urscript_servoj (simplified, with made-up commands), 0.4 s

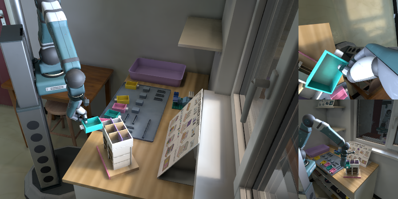R joints 81 22 113 57 103, 152 -400 221, 57 13 -81, -82 17 -55, 0, tips 34 51 118, 20 48 122, 6 41 64. Torso joints 656. Base. Camera 49 -1319 948, 34 75 -56, 92 -38 5
servoj([1.4171, 0.3822, 1.9784, 0.9935, 1.7907])
rq_move(255)
set_thumb([0.034, 0.051, 0.118])
set_index([0.020, 0.048, 0.122])
set_middle([0.006, 0.041, 0.064])
set_torso([0.656])
set_base([0.000, 0.000, 0.0000])

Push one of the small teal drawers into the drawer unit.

servoj([1.4327, 0.6577, 1.9692, 0.7262, 1.8835])
set_thumb([0.024, 0.058, 0.115])
set_index([0.021, 0.046, 0.121])
set_middle([0.005, 0.041, 0.065])
set_base([0.000, 0.000, -0.0005])
